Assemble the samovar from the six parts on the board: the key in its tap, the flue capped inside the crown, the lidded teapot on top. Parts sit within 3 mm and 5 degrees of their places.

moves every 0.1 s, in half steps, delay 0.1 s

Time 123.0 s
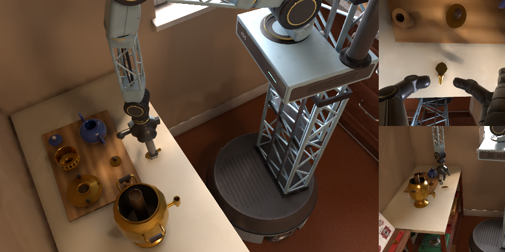C553 R448806450500600500457500590048t500463658i530625657m500534660r470624657e460622453

hold
hold
R500514502
R500528500
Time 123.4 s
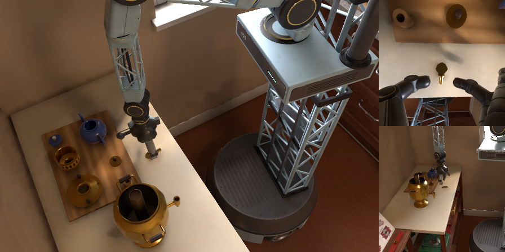C553 R447806450500600500457500590048t500463658i530625657m500534660r470624657e460622453

R500542500
R500548502500498500500
R500542502
R500530500
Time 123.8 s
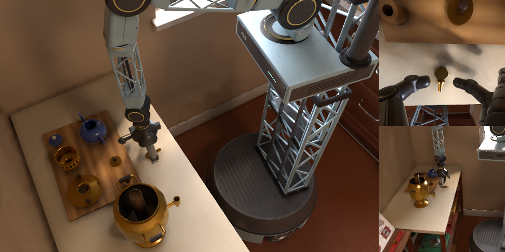C553 R447815450500600500456500590048t500463658i530625657m500534660r470624657e457630453

R500522500
R500518500
R500518500
R500516500
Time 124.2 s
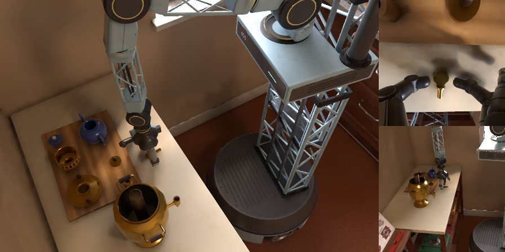C553 R447820450500600500456500590048t500463658i530625657m500534660r470624657e455635453

R500510500
hold
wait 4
R500502500
hold
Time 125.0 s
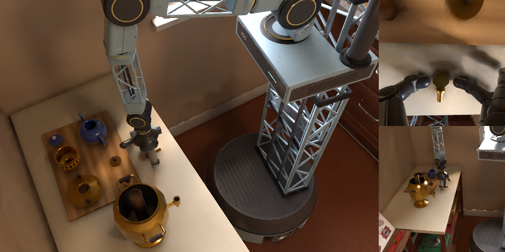C553 R447822450500600500456500590048t500463658i530625657m500534660r470624657e454638453

R500502500
R500502500
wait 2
Rt500501500m500499500
Rt500504500m500495500
hold
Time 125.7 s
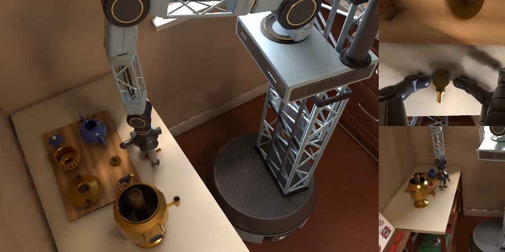C553 R447822450500600500456500590047t500464658i530625657m500534660r470624657e454638453

Rm500495500
Rt500504500m500495501
R500502500t500506500
Rm500495500
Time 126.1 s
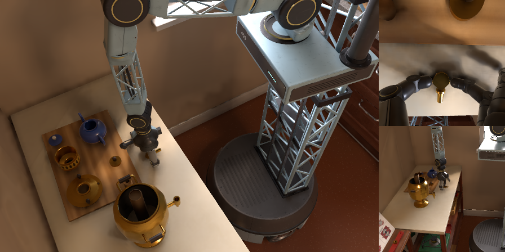C553 R447822450500600500456500590037t500468658i530625657m500528660r470624657e454638453

Rt500500499m500498499
Rt500501499i500495504m500495498r500497503
R500502500i500493506r500493506
Rt500503499i500493506m500495498r500493506
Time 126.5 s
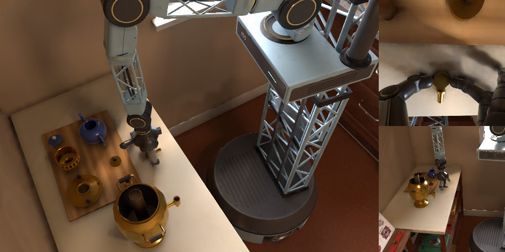C553 R447822450500600500456500590035t500469658i530622659m500527660r470623658e454638453

Ri500492506m500495499r500492506
Ri500492506r500492506
hold
Rt500503499i500492506m500495498r500492506
